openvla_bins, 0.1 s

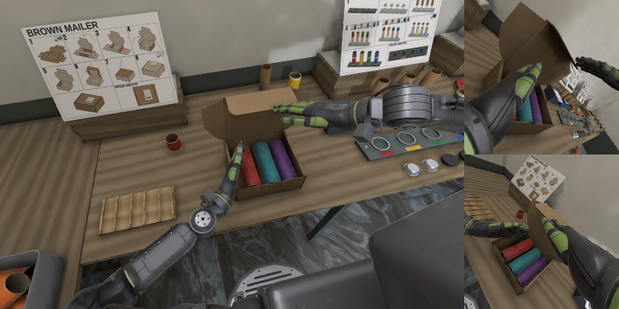R 177 -38 562, -25 56 79, -67 -69 28, 29, tips 55 104 75, 26 143 97, 4 153 102, -19 142 101, -40 123 85. L 83 37 633, 96 -24 15, 29 78 -56, 29, tips 55 -104 74, 27 -143 97, 5 -153 102, -18 -144 98, -45 -122 85. Base. Camera 686, -3 -59 -81

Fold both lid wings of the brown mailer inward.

137 128 126 129 124 137 77 128 128 128 128 128 128 128 128 128 129 130 127 128 128 128 123 126 125 128 126 125 77 128 128 128 128 128 128 128 128 128 128 128 128 129 128 128 128 128 128
